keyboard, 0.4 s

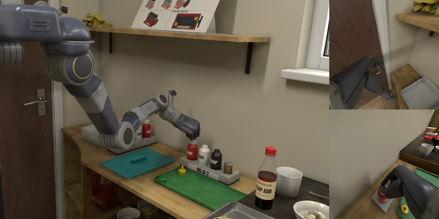R 147 458 1348, 26 82 52, 92 -4 -39, 0, tips 17 40 123, 16 55 125, 6 44 67, -10 41 60, -21 40 54. L -495 140 1575, 37 88 30, 63 0 -78, 96, tips 15 12 123, 21 -106 124, 4 -106 125, -13 -107 122, -28 -104 102. Base. Camera 602, 1 25 97, 100 -5 0

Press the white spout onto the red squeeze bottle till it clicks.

R> f2 z6 thumb -2 -13 2 index -1 11 2 middle 0 -1 5 ring 0 -1 4 little 0 -1 3
